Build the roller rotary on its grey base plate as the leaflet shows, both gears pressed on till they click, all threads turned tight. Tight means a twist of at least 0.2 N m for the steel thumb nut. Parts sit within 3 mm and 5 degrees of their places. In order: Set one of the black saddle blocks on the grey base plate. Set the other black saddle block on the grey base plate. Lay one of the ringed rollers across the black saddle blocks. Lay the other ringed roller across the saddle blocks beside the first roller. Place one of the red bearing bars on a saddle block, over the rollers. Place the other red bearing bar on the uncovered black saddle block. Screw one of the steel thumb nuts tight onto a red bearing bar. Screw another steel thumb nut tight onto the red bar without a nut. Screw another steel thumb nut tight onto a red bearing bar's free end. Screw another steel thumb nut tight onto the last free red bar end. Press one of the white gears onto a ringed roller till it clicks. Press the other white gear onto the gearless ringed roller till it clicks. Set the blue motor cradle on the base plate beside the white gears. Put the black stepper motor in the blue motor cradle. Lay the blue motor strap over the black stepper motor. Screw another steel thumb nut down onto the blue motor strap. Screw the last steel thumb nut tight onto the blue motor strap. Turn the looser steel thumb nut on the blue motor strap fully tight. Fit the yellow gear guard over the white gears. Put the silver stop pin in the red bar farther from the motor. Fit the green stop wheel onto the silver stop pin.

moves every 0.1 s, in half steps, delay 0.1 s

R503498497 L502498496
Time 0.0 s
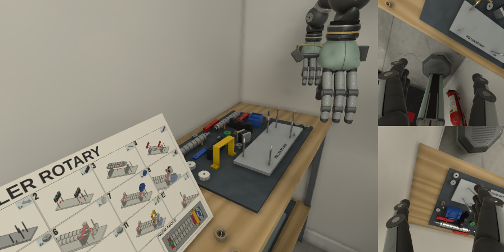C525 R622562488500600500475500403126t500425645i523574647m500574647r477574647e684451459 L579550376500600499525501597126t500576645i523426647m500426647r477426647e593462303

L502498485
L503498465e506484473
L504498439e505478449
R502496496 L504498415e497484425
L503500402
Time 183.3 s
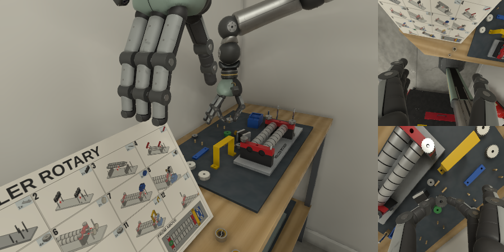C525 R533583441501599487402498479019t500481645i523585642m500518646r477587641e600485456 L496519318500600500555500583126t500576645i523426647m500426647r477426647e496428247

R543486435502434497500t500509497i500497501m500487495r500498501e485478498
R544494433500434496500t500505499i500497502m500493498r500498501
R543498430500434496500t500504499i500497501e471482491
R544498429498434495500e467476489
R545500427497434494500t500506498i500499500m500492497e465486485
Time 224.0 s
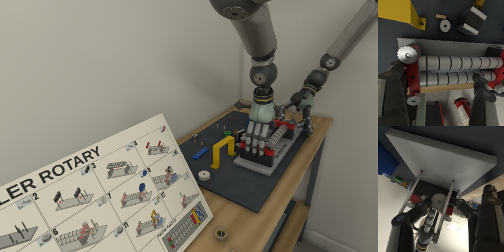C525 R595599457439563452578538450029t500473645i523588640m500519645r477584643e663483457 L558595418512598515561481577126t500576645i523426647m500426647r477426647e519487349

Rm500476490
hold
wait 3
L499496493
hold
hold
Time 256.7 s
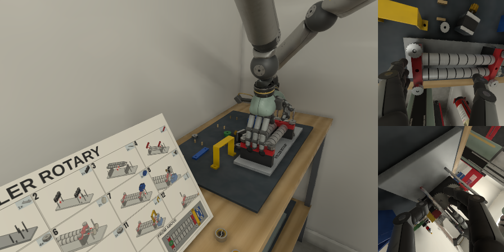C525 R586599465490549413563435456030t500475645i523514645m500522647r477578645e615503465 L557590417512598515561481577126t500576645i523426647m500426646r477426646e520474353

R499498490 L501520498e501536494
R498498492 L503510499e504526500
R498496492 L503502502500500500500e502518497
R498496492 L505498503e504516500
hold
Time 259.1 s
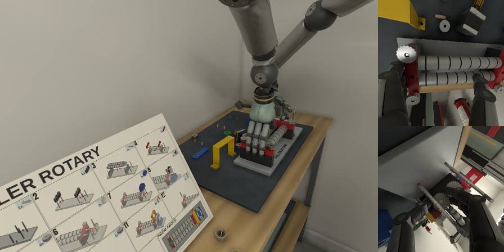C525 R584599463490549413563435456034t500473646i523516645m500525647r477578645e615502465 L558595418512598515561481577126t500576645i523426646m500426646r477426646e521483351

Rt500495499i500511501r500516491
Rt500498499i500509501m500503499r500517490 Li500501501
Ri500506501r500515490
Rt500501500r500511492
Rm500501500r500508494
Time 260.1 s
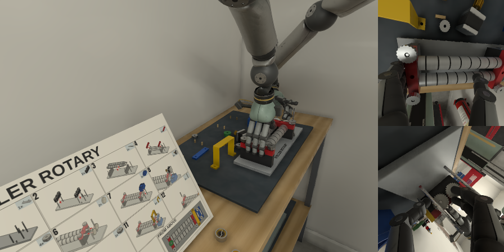C525 R586598465490549413563435456042t500470645i523528646m500529646r477602630e615502465 L558595418512598515561481577126t500576645i523426646m500426646r477426646e521483351

Rm500499500
hold
Rt500502500i500498500m500497500r500501499 Li500501501
Rt500505500i500495500m500494500
Rt500509500i500492500m500491500 Lr500502501
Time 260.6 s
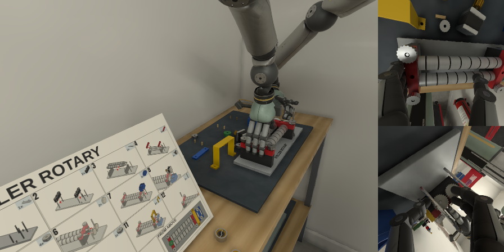C525 R587598466490549413563435456038t500471645i523527646m500526647r477601631e615503465 L558595418512598515561481577126t500576645i523426647m500426646r477426647e521483351

Rt500511500i500490500m500489500
Rt500512500i500488500m500489500 Lm500502501r500502500
Rt500507500i500495500m500496500
Rt500505499i500496499m500495499r500501499 Lr500502500
Rt500501500i500499500m500498500r500502498
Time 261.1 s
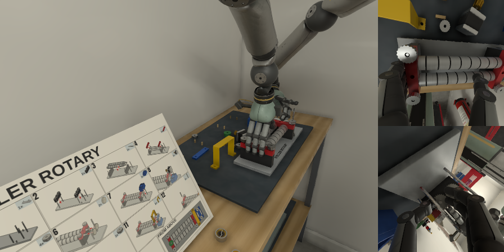C525 R587598466490549413563435456014t500483645i523515646m500515647r477601631e615503465 L558595418512598515561481577126t500576645i523426647m500426647r477426646e521483351

Rt500504500i500496500m500495500
Rt500504500r500502498
Rt500504499i500498499m500497499
Rt500510496i500493497m500492497r500499501 Lr500501501
R500498496t500500501i500501500m500499500r500502498
R498498492t500505498i500496499m500496498r500501499
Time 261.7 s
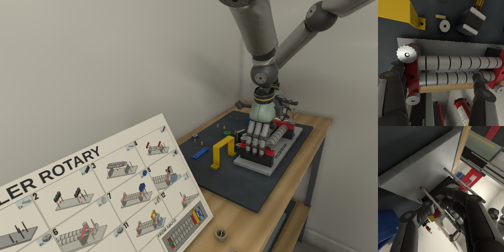C525 R587598466490549413563435456000t500490643i523510645m500508645r477600632e615503465 L558595418512598515561481577126t500576645i523426647m500426647r477426646e521483351

R495498485t500509496i500493498m500493497r500498501
R492496483t500498501i500500501m500503501r500504496 L503500499
R492496483i500503502r500504496 L504500500
R489496479r500508493 L506498501i500502500
R485496475t500494503 L507498504
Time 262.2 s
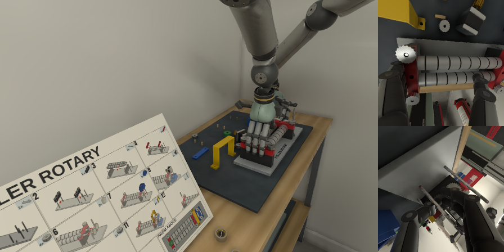C525 R586599465490550414562435456000t500492643i523509646m500509646r477598633e615502466 L558595419511598514561482577126t500576645i523425646m500425646r477425646e521483352

R482496472t500494503r500504496 L509498505
R479496469t500492504m500502501r500501499 L509496505m500505502r500505502
R480496467t500491504 Li500505502m500507503
Rt500490505m500502502 Li500507503r500508503
Rt500489505m500503502 Lm500509504
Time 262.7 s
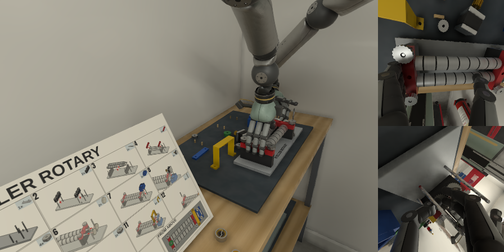C525 R586599464490551414561435455000t500492642i523510647m500509646r477603629e616500467 L558595419511598514561482577126t500576645i523423645m500422645r477422645e521483352

Li500508504m500510504r500509504
R479496469t500488506 Li500508504m500510504r500510504
R485496475t500487506m500504502 Li500509504m500511504
R491496480t500483506i500502500m500506502 Lm500511504r500510504
R494496487t500481506i500504500m500508502 Li500510504m500511504r500510504
R496498491t500480506i500503500m500508502 Li500509503r500510503
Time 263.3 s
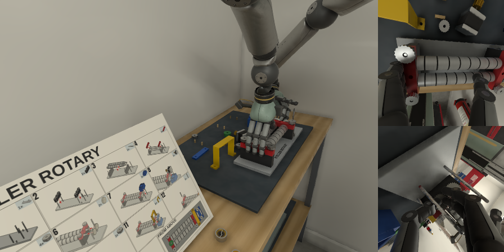C525 R586598465490550414562435455003t500491643i523511647m500511647r477603629e616501466 L558595419511598514561482578126t500576645i523425646m500425646r477425646e521483352

R499500495t500479505m500507501 Lm500510504r500509503
R500498496t500480504m500503500 Lm500509503
R499486495t500483503m500498499
R499472495t500496501m500496499
R502450497t500505499
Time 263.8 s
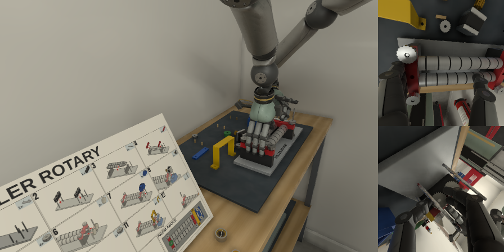C525 R585597464490549413562435456028t500471648i523514647m500517647r477603629e615501466 L558595418511598514560482578126t500576645i523427647m500427647r477427647e522483352

R503434499501500498500t500509498e507444523 Li500505502r500506502
R497432505507504488500t500512497e504440521
R490442513514508478500t500509497e501444514 Li500505502
R489460514514508478500e495460509 Lm500508503
R493480512510506483500
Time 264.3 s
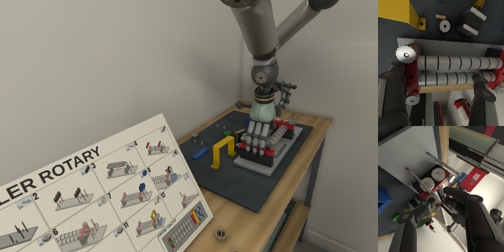C525 R584582467492556417554433449015t500482646i523514647m500514647r477603629e619485473 L558595419511598514561482577126t500576645i523426647m500426647r477427647e522483352

R497492505
hold
R502498497t500501500 Lr500506503
R502498497500500500500
Ri500501500
Rt500492503i500513504m500508502 Li500506502m500509503
Rt500472506i500541505m500528505
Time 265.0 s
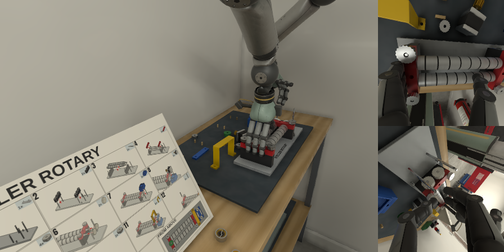C525 R583580468494559419549431446013t500484645i523514647m500514647r477603629e619482473 L558595419511598514561482578126t500575645i523426647m500426647r477425647e522483353

Rt500455504i500567495m500547503 Lr500508502
Rt500449498i500566486m500550497
Ri500551479m500536494
Rt500476494m500519495
Ri500514489
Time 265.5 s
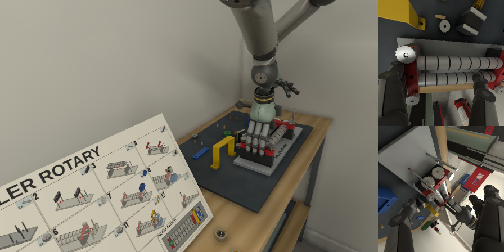C525 R583580468494559419549431446124t500430647i523596635m500572647r477603629e619482473 L558595419511598514561482577126t500575645i523426647m500426647r477426646e522483352

hold
R501496498501500498500t500499499m500499500
R497492505505504491500t500504499m500495500 L504498500i500505502
R491488515513510482500t500507500m500491500 L500494496m500509503
R482486526523518470500t500510500m500490500 L500484496
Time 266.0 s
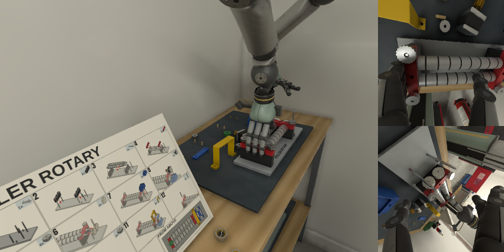C525 R582579470495563422542431441121t500430645i523599633m500568647r477603629e619481473 L558595418511598514561482577126t500575645i523428647m500428647r477428647e521483352

R474486531530524462500t500510500m500489500 L504468498r500504502
R470490533537528459500t500509499m500490499 L504442500m500506502
R469496535540532457500t500507499m500496499 L503420499i500502501r500503502
R471504536541536459500t500506500i500504496m500496500 L500404493i500501500m500503501r500501501
R473514533543540463500t500498501i500504497m500495501r500499501 L495396485i500497499m500495499r500496499
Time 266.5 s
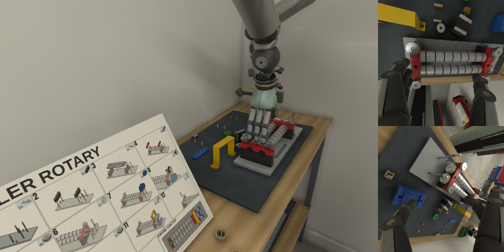C525 R575579480504583444503444417098t500441645i523599633m500557646r477603629e617477473 L558581418512598515561481577125t500576645i523430648m500433649r477431649e518476350

R474526527546542467500t500504502i500502499m500484501r500497503 L490390482497498501500i500496499m500493498r500496498
R480538518546542470500t500499500i500504497m500499500r500500499 L488390477496498502500i500496499m500494498r500496498
R487548511543540475500t500503499r500501499 L489390475496498502500i500498499
R491552506539538482500 L488392474496498502500
R498544503531530488500t500502499r500504497 L486396468495498501500
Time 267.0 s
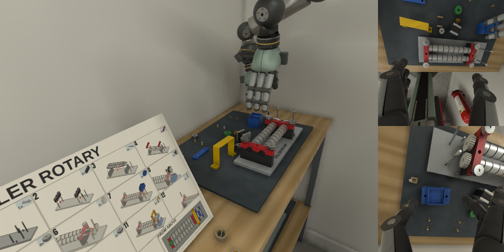C525 R570591487515597479455488411092t500443646i523602630m500553647r477600631e613480472 L554550413510599513559484579126t500575645i523426647m500426647r477426647e512454343

R497532501523520493500r500503497 L482396461495498501500
R498516499m500501500r500501499 L475406449496496502500
R499502497503502499500 L467418438496496502500e488430443
R502498497 L460430424493498503500e489426433
L456446415493498503500e483448424
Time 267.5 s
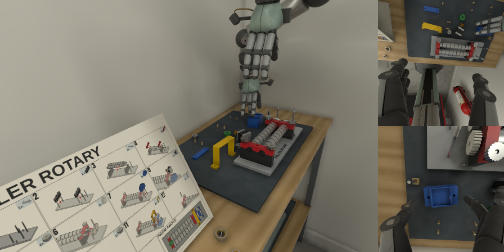C525 R569595488517598488447499415093t500444645i523602629m500554647r477603629e612483471 L548527401507599510558487581126t500576645i523426647m500426647r477426647e509439332

L452462410495496501500e476470416
L448474405496496502500e481470409
L446488404496498502500e489468409
L447496402493498503500
L449498403493498503500
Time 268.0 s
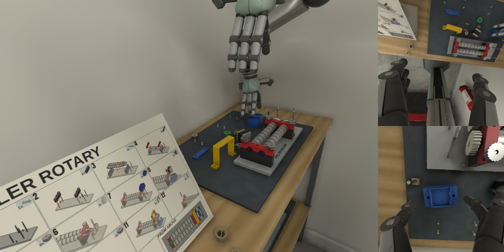C525 R569595488517598487447498415093t500444645i523602629m500554647r477602629e612483471 L532520374504600506555493583126t500576645i523426647m500426647r477426647e504427303

L448500401495498504500
L447500402496496502500e500494404
L447500402496496502500e512484407
L449498403496498502500e512496407
L450500402496498502500e511514408
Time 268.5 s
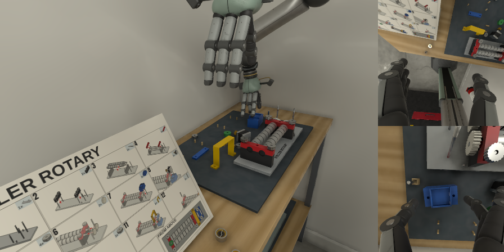C525 R569595488517598487447498415093t500444645i523602629m500554647r477602629e612483471 L518520348502600503553497584126t500576645i523426647m500426647r477426647e504427276

L449500406496498502500e513518412
L455500416496498502500e521504426
L466500437e519498449
L478498459
L492498479
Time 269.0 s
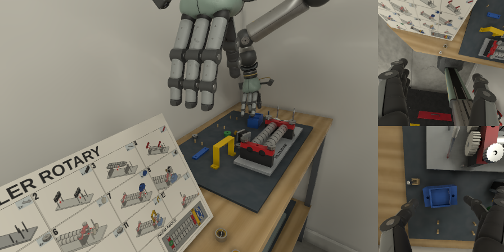C525 R569595488517598488447499415093t500444645i523602629m500554647r477602629e612483471 L507521329501600501552499585126t500576645i523426647m500426647r477426647e508429258

hold
L501500498499500502500
hold
L503498499
hold
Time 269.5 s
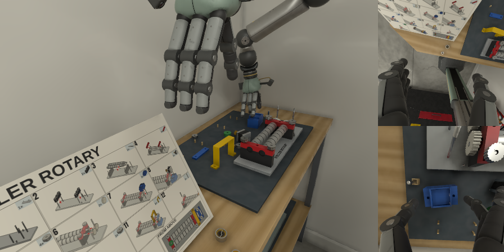C525 R569595488517598487447498415093t500444645i523602629m500554647r477602629e612483471 L506520328500600500552500585126t500576645i523426647m500426647r477426647e509430256

hold
R503498499
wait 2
R504498498
hold
R501508498
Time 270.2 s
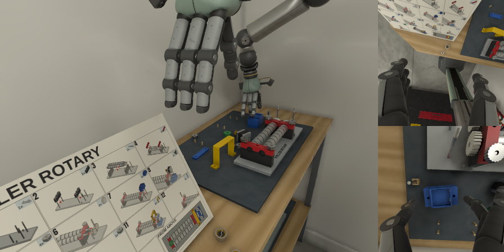C525 R569595488517598488447499415093t500444645i523602629m500554647r477602629e612483471 L507520328500600500552500585126t500576645i523426647m500426647r477426647e509429256

R501526498502500501500
R504538498
R502538497503498499500
R502528497t500503500m500497500
R502512497t500505500m500496500
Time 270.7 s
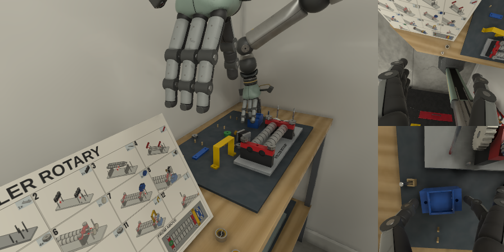C525 R569603488518598489448500415092t500444645i523602629m500554647r477602629e610487469 L507520328500600500552500585126t500576645i523426647m500426647r477426647e509429256

Rm500496500
Rm500496500
Rt500502500m500496500
Rt500502500m500496500
Rt500503500
Rt500504500m500501500
Rt500503500i500499500m500494500
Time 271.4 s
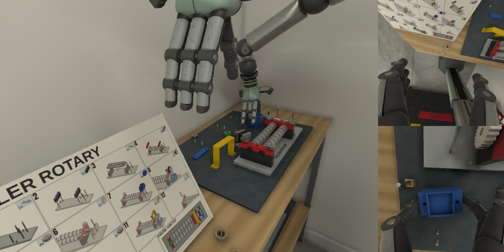C525 R569604488518598489448500415082t500450645i523602630m500549647r477602629e609489468 L507520328500600500552500585126t500576645i523426647m500426647r477426647e509429256

Rt500510500i500496504m500482499r500496503
Rt500516499i500494505m500471496r500494505
Rt500518499i500494505m500472496r500494505
R503490499t500520499i500494505m500471496r500494505
R503476499t500519499i500494505m500473496r500494505
R504456498499492502500t500517499i500493505m500476497r500493505e509466512
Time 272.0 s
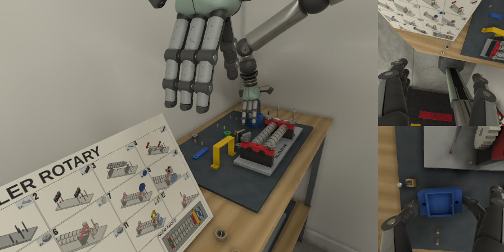C525 R569603488517598489448500415078t500450645i523595635m500546647r477595635e609488468 L506520328500600500552500585126t500576645i523426647m500426647r477426647e509429256

R506432494501478503500t500515499i500493505m500480498r500493504
R508416491501462505500t500512500i500496503m500483499r500496503
R513408487501444505500t500511500i500496502m500485499r500495503
R517410484500434504500t500510500i500499501m500486499r500494503
R520416479501430503500m500484499r500498501
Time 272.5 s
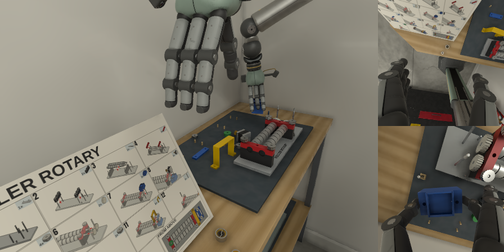C525 R572581486516599497486499401079t500450645i523587641m500547647r477585642e621471475 L507520328500600500552500585126t500576645i523426647m500426647r477426647e509429256

R528430470502430501500t500512500i500498501m500483499r500498501
R536442461503432499500i500499500m500482499r500497502
R546458451503432499500r500497502e542466504
R555478444502432497500i500498501r500498501e540482503
R560494440502434497500i500496502e537496501
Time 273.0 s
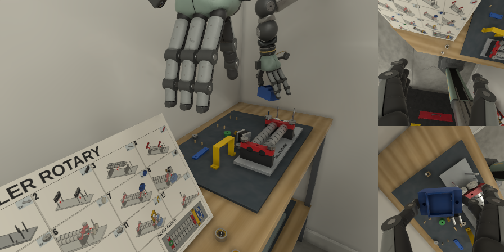C525 R582568475514599509548501413079t500450645i523586641m500547647r477582644e634461477 L507520328500600500552500585126t500576645i523426647m500426647r477426647e509429256

R563504438501438494500e534502502
R551512447501452494500
R534522462502468497500i500497501m500481498r500499500
R519520481501484498500
R508510491t500514500i500497501m500479498r500499500
